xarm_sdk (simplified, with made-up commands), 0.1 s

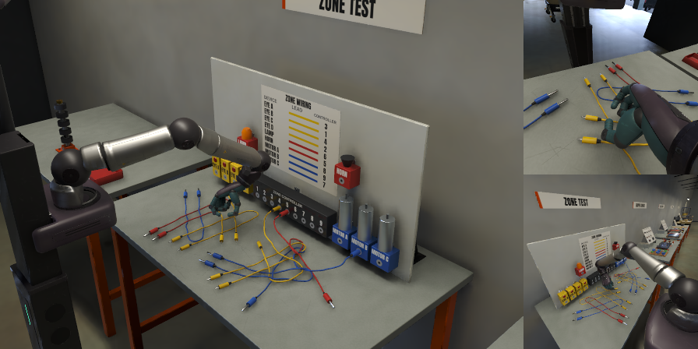R 515 -129 66, -35 -30 -89, -65 76 0, 11, tips 17 28 106, 18 66 108, 6 43 74, -10 40 66, -21 39 60. Base. Camera -443 -1529 1077, 56 70 -45, 77 -64 -2
arm.set_servo_cartesian([514.7, -129.5, 66.2, -180.0, -27.7, -139.4])
arm.set_gripper_position(101)
arm.move_thumb(17.0, 28.2, 106.5)
arm.move_index(17.6, 65.9, 107.9)
arm.move_middle(6.3, 43.4, 74.1)
arm.move_ring(-10.0, 40.2, 66.1)
arm.move_little(-21.4, 39.1, 59.5)
base.move(0.0, 0.0, 0.0)

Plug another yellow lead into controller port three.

arm.set_servo_cartesian([506.9, -128.8, 48.6, -180.0, -27.8, -126.4])
arm.set_gripper_position(99)
arm.move_thumb(17.0, 28.0, 106.6)
arm.move_middle(5.5, 43.5, 74.3)
arm.move_ring(-10.0, 40.5, 66.5)
arm.move_little(-21.1, 39.4, 60.0)
base.move(0.0, -0.3, 0.0)
